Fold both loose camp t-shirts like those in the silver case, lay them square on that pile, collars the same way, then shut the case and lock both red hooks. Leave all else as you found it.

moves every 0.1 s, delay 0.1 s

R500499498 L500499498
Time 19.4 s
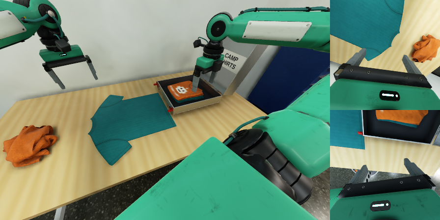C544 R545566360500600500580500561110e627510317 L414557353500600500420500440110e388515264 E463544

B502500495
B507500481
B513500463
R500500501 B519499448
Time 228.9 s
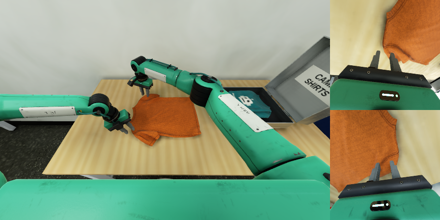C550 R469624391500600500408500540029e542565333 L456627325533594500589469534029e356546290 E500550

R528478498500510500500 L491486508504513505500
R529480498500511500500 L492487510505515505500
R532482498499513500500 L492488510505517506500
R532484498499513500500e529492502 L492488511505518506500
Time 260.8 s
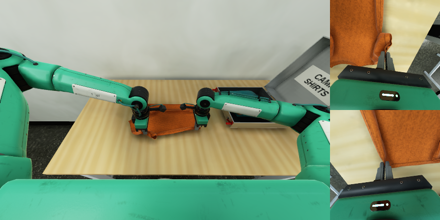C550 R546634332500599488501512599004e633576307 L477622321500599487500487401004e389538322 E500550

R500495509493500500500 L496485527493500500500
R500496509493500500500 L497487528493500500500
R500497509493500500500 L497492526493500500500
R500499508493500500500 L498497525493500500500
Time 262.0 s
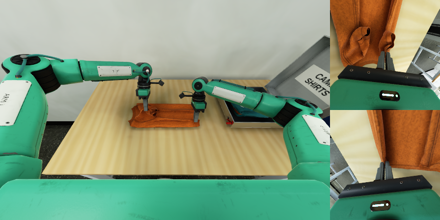C550 R546633344500590457501543590004e623578314 L475620355499590456500456410004e401546328 E500550

R500504505493500500500 L500518517494500500500e521519508
R500505505494500500500 L500520515494500500500e522521507
R500505504495500500500e489500508 L500519512495500500500
R500504503495500500500e491494508 L500517509496500500500
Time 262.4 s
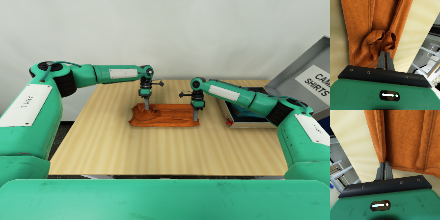C550 R546636347500585448501552585004e619579317 L475628363500585447500447415004e409553332 E500550

R500502502497500500500e492495507 L499514505497500500500
R499501501498500500500e494495505 L499509503498500500500
L500504501
R500500499
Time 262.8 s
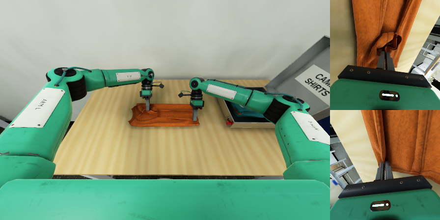C550 R546637348500582443501557582004e616577319 L475635366500582442500442418004e414558333 E500550

hold
L499499499
hold
R499499499500500500516 L499499499500500500516
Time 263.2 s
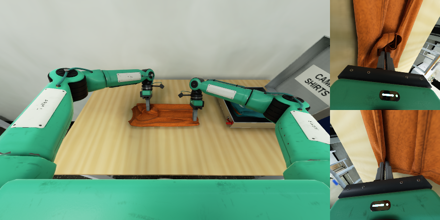C550 R546638348500582443501557582004e616577319 L475635366500582442500442418004e415559333 E500550

hold
hold
hold
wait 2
R500493506501500500500 L500493504501500500500
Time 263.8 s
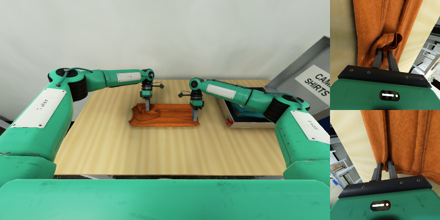C550 R546638348500582443501557582020e616577319 L475635366500582442500442418020e415559333 E500550

R500487512502500500505 L500487510503500500505
R500482513504500500500 L501481515505500500500
R501479510506500500503 L502478516507500500503
R503477506509502499500 L503477516509500500500
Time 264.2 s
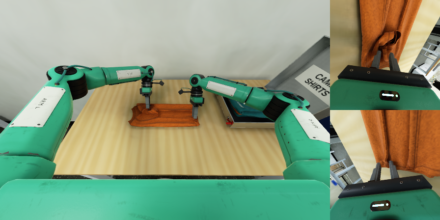C550 R546633352500584445501555584025e615575320 L475631370499584445500445416025e416556333 E500550

R506479502511505498503 L504478514511500500503
R508480500513507497500 L505480512513500500500
R510481500515508496500 L506482511515500499500
R510484499514508496500e517486490 L505486509514500500500
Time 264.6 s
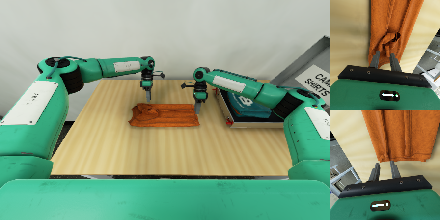C550 R549625354499591459507541591031e621569317 L477622377499591459500459409030e415548333 E500550

R508489499511507497500e513488492 L504490506511500500500
R505494499506504498500 L503495502506500500500
L501498500502500500503
hold
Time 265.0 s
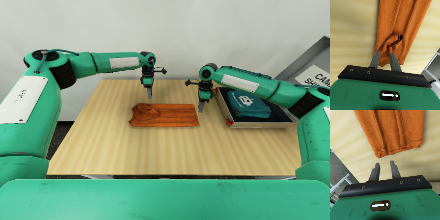C550 R552620355500597474518525595031e628564314 L479617380500597474500474403030e412543332 E500550

hold
hold
L499499498500500500503
hold
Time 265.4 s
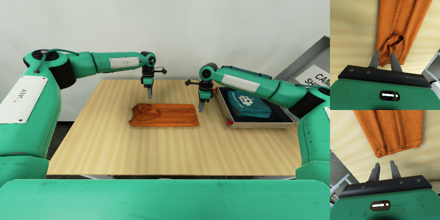C550 R552620354500597474518525595031e628564314 L479617380499597474500474403033e412543332 E500550

hold
R499499498501503500500 L504499499501498500500
R499499497502506500503 L509499499502495501500
R499500496503509499500 L515499499503492502500
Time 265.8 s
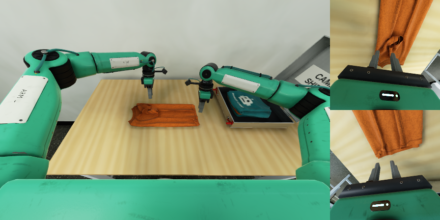C550 R552620354499597475521525595031e628564313 L480617380500597475502475403033e412543332 E500550

R499500495504511499500 L520499499503489503500
R499500494505515499500 L526499499504487503500
R499500493506517499500 L529499498504485504500e525493504
R499500492506518499500 L531499498505483504500e527493504
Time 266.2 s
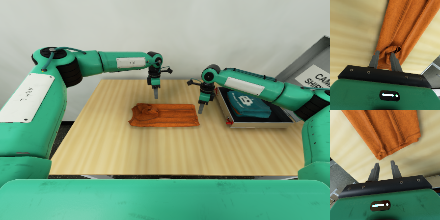C550 R552620352496598481539519590034e631564311 L489618380499598479519480404033e418542333 E500550

R498501493506518499503 L531498499505482504503
R498501493505518500500 L531499499505483504500
R498501494505518500500 L530499499504483504500
R498502494505517500500 L529499498504483503500
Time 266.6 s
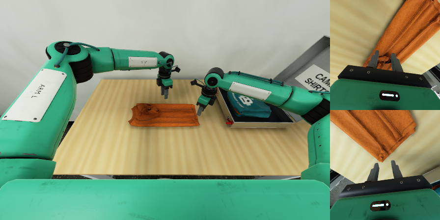C550 R551621350493599491561511578037e635565307 L503617380497599485544488411036e429539335 E500550

R498502494504516500500 L529499498504483503500
R498502494503516500500 L528499498504484503500
R498502494503516500500e504499496 L527499499504484503500
R498502495503515501500 L526499499504483503500
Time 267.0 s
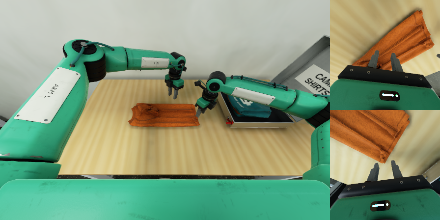C550 R551622347492600498579508561037e637566305 L515617380495599490565495424036e441538336 E500550

R498502496503514501500 L526501498504483503500
R498503495503515501500 L526503498504483502500
R498504496503515502500 L525505498504483502500
R498505496502514502500 L525507498504483502500
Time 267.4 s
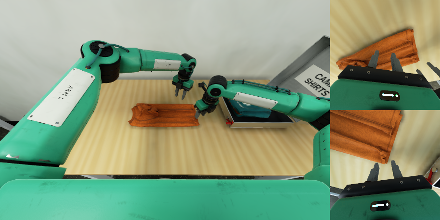C550 R550624346490599505590507543037e639566303 L527619380493600494582502443036e453538335 E500550

R499505496502514502500 L525508498504483502500
R498505496502514502500 L524509498504483502500
R498506496502514503500 L523510498504482502500
R498506496501514503500 L522512498504482502500
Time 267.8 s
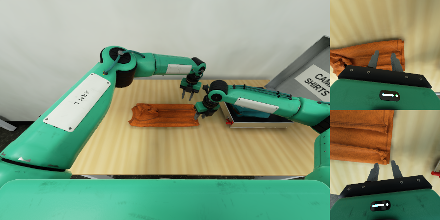C550 R550626345488599509597509523037e640568300 L538623379491600497594508466036e465541333 E500550

R498505497501513503500 L521512498504483502500
R498505498501511503500 L518510498504485501500
R498504498501510503500 L514509498503487501500e521520493
R499503498501507502500 L510506498502490501500
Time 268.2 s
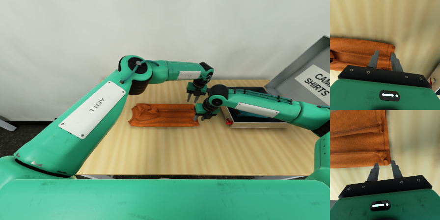C550 R549629344486598513599514505037e641571298 L546628379489599500599511491036e476547329 E500550

R499502498500505501500 L506505498502493500500
L503501499
hold
hold
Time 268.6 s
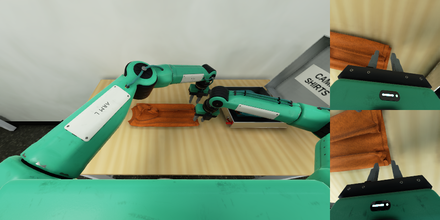C550 R549630343485598514599515499037e642572297 L549630379488599501599512499036e480550328 E500550

hold
R499507500e499500501 L498507499
R498515500 L497516499500500501500
R497519501 L497520499
R498517501 L497518500
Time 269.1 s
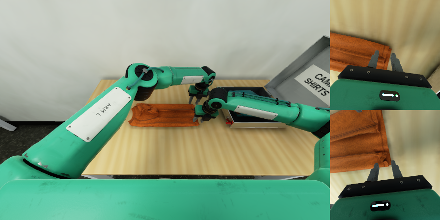C550 R549633344485598514599515499037e641573298 L549633379488599501599512499036e481553328 E500550

R499510500501499500500 L498510499
L499503499
R499499498 L499499498500500500500
hold
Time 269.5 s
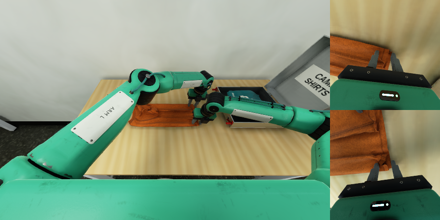C550 R548638344485598514599516500037e641575297 L548639379487599500599513499036e482556327 E500550

hold
hold
R499499500
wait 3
L499499499
R498500499 L499500499
R498501499 L498501499
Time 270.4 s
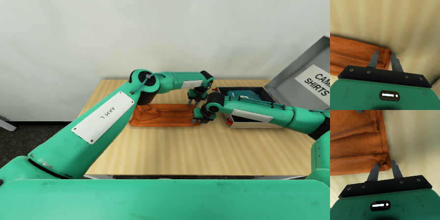C550 R548638344485598514599516500037e641575298 L548639379487599500599513499036e482557327 E500550

R499502500 L498501499
R499502500 L498501499
R499502499 L499502498
R499502499 L499502498
